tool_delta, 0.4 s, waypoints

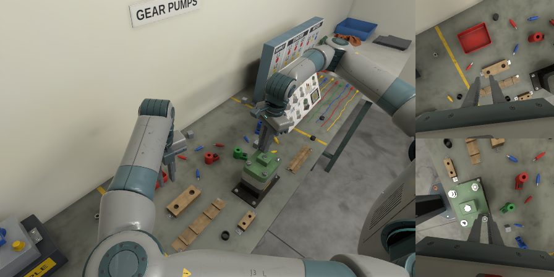R 231 620 611, 0 100 0, -42 0 91, 16. L -104 606 444, 1 100 1, 83 -1 56, 27. Base. Camera 777, 3 69 72, 100 -4 0

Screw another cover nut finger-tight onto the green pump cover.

R500499501500500594484 L500500500 B500500500
